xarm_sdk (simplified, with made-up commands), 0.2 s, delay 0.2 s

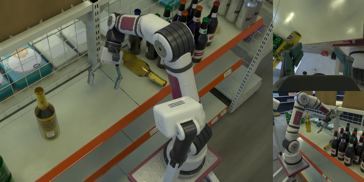R 685 105 125, -33 58 -75, -56 -76 -34, 96. Camera 29 611 1189, 41 -44 -80, -67 -74 6
arm.set_servo_cartesian([684.9, 104.9, 125.0, -155.3, 34.7, -21.8])
arm.set_gripper_position(683)

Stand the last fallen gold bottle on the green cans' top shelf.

arm.set_servo_cartesian([687.7, 44.8, 126.5, -160.6, 21.4, -14.3])
